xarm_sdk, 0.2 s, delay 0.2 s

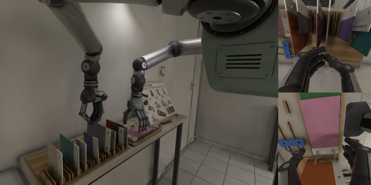R 487 -31 893, 0 9 -100, -100 -1 0, 107, tips 0 -64 145, 23 62 147, 0 62 146, -23 61 146. L 563 168 947, 0 -1 -100, -1 100 -1, 0, tips 0 9 144, 23 -6 146, 0 -6 146, -23 -6 146. Base. Camera 28 496 1166, 63 -77 -14, -77 -64 5
right.set_servo_cartesian([486.8, -31.2, 893.1, -179.7, 4.9, -89.2])
right.set_gripper_position(724)
right.move_thumb(0.0, -63.5, 144.9)
right.move_index(23.0, 61.5, 146.7)
right.move_middle(0.0, 61.5, 146.5)
right.move_ring(-23.0, 61.4, 146.4)
left.set_servo_cartesian([563.4, 168.1, 947.4, -179.6, -0.1, -179.3])
left.set_gripper_position(0)
left.move_thumb(0.0, 9.1, 143.6)
left.move_index(23.0, -5.8, 145.8)
left.move_middle(0.0, -5.9, 145.9)
left.move_ring(-23.0, -5.8, 145.5)
base.move(0.0, 0.0, 0.0)

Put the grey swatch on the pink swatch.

right.set_servo_cartesian([487.1, -31.8, 901.8, -180.2, 0.0, -89.3])
right.set_gripper_position(726)
right.move_thumb(0.0, -63.6, 144.9)
right.move_index(23.0, 61.5, 146.6)
right.move_middle(0.0, 61.5, 146.4)
right.move_ring(-23.0, 61.8, 146.3)
left.set_servo_cartesian([563.3, 169.2, 1034.4, -179.3, 0.0, -179.3])
left.move_thumb(0.0, -10.9, 132.6)
left.move_index(23.0, 5.8, 140.1)
left.move_middle(0.0, 4.7, 140.8)
left.move_ring(-23.0, 4.0, 141.2)
base.move(0.0, 0.1, 0.0)
